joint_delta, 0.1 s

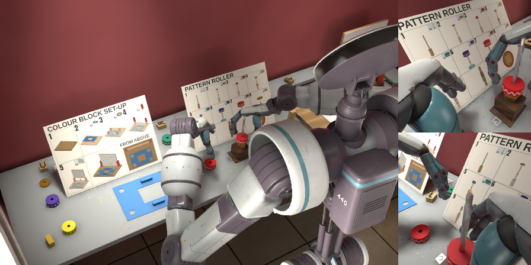R joints 58 48 -77 108 61 -38 36, 573 -35 117, -21 37 -91, 87 50 1, 64, tips 21 16 153, 34 100 155, 9 100 155. L joints 16 28 -14 115 49 -74 14, 561 125 142, -15 -39 -91, -94 35 0, 119, tips 23 13 152, 33 -128 154, 9 -126 155. Torso joints 569. Base. Camera -611 717 1467, 65 -30 -70, -40 -92 2

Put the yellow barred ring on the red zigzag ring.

R501501500500503500498501t500499500i500502500m500501500 L497501503503498501503499t499499500i500500500m500500500 B500500500
